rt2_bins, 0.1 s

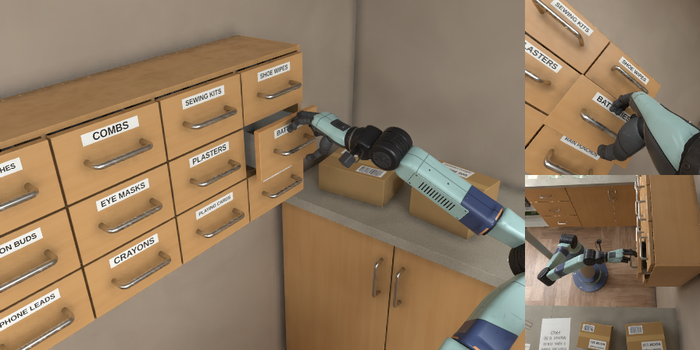R 192 -540 1277, 56 -55 -62, 44 -43 79, 67, tips 15 5 124, 23 87 125, 6 88 125, -10 40 66, -22 40 60. Camera 327 602 1785, -3 -89 -46, -100 5 -4

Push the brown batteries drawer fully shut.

0 132 125 128 128 128 128 73 128 128 128 129 129 128 128 128 128 128 128 128 128 128 128
